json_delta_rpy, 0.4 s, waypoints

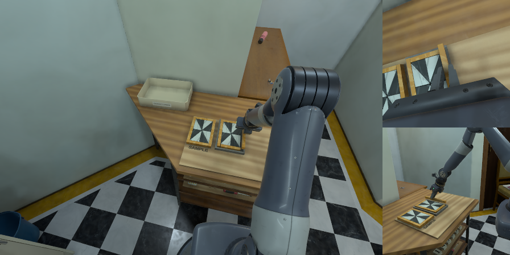R 638 -10 75, 51 -3 -86, -6 -100 0, 14. Base. Camera 19 166 750, 65 11 -76, 16 -99 0

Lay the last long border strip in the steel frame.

{"arm": {"position": {"x": -1.2, "y": 0.0, "z": -7.4}, "rotation": {"roll": -0.1, "pitch": 0.0, "yaw": 0.1}, "grip": 0.06}, "base": {"forward": 0.1, "left": 0.1, "turn_left": 0.0}}
